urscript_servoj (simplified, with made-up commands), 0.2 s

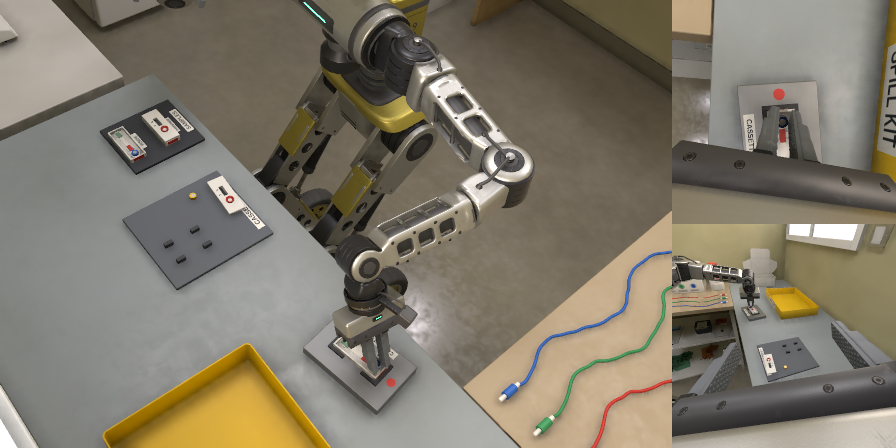R joints 42 40 0 131 -79 73 -22, 365 -111 329, 31 93 -19, 92 -25 28, 110. L joints 94 86 -101 93 -117 86 95, 385 595 54, 3 44 -90, 100 -7 0, 13. Torso joints 320. Base. Camera 830 944 1141, -41 -45 -79, -81 59 8
right: servoj([0.7263, 0.7046, 0.0067, 2.2833, -1.3745, 1.2729, -0.3837])
right: rq_move(0)
left: servoj([1.6458, 1.4961, -1.7568, 1.6202, -2.0336, 1.4944, 1.6659])
left: rq_move(225)
set_torso([0.320])
set_base([0.000, 0.000, 0.0000])

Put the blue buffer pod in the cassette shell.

left: servoj([1.6338, 1.4938, -1.7622, 1.6174, -2.0352, 1.4788, 1.6735])
left: rq_move(231)
set_base([0.000, 0.000, 0.0001])
